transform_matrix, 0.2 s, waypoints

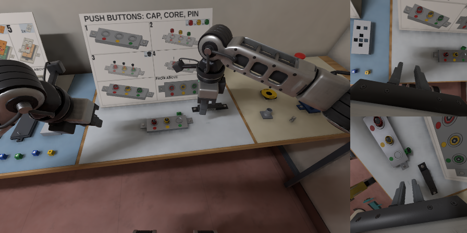R 470 -88 66, 0 0 -100, 99 -13 0, 18. L 385 226 100, 41 -3 -91, -8 -100 0, 31. Base. Head 0 50. Camera 117 0 445, 64 0 -77, 0 -100 0
right matrix: 0.131 0.991 -0.002 0.470 0.991 -0.131 -0.003 -0.088 -0.003 -0.002 -1.000 0.066; gripper: 0.018
left matrix: 0.910 -0.079 0.406 0.385 -0.071 -0.997 -0.034 0.226 0.407 0.002 -0.913 0.100; gripper: 0.031
base: 0.000 0.000 0.000
head: 0.000 0.872

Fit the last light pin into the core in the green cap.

right matrix: 0.293 0.956 -0.002 0.474 0.956 -0.293 -0.003 -0.079 -0.003 -0.002 -1.000 0.066; gripper: 0.021
